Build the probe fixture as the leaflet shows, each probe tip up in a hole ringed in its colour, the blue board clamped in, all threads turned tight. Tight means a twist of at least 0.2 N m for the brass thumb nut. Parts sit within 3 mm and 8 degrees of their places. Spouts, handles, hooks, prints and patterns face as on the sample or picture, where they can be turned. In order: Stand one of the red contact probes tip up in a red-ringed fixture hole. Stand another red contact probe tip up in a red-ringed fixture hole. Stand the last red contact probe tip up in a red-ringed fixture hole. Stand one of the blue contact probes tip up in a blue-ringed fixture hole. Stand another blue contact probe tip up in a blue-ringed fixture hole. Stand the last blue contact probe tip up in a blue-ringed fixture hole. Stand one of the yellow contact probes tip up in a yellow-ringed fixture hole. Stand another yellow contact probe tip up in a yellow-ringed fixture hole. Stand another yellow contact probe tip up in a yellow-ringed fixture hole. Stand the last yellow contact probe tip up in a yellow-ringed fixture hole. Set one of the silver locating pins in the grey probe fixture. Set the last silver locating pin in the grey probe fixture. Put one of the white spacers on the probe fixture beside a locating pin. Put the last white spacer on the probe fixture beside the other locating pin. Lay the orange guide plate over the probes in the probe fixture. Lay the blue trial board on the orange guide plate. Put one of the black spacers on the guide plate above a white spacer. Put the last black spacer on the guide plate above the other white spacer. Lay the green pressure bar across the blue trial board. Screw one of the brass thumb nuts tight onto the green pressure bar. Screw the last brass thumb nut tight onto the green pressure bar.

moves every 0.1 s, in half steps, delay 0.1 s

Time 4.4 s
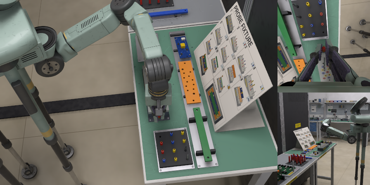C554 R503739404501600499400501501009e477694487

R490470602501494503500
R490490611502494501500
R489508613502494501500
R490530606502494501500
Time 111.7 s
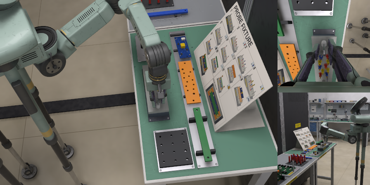C554 R503750425500600500400500491023e469697508

R529424532500500500540
R549468554500500500540
R564514570500500500540
R571546578500500500540
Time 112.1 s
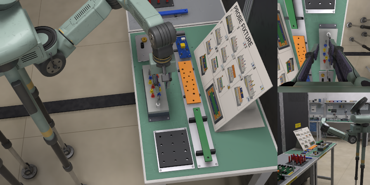C554 R509735431500600500400500491030e466692508

R568558574500500500538
R565564568
R563566567
R561568566
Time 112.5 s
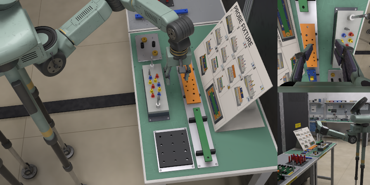C554 R524746447499600499400499491064e466700514

R555566561
R540554545
R525538526
R510518512
